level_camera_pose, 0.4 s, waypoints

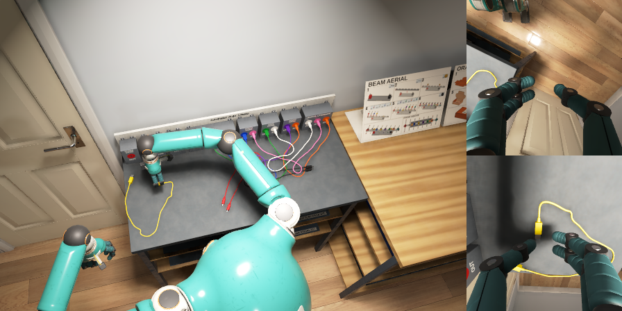R -293 1304 691, -1 100 -5, 41 -4 -91, 23, tips 0 -21 146, 12 20 147, -12 20 147. L -432 1237 337, 0 100 1, -77 1 -63, 28, tips 0 23 145, 12 -22 146, -12 -22 146. Base. Camera 1384, 2 85 53, 100 -2 0
R427826423499600495541496409023t500500500i500500500m500500500 L392809334500600501423501437028t500500500i500500500m500500500 B500500500

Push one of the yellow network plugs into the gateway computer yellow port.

R424829422499600495542496409024t500499500 L392809334501600501423501437028i500499500m500499500
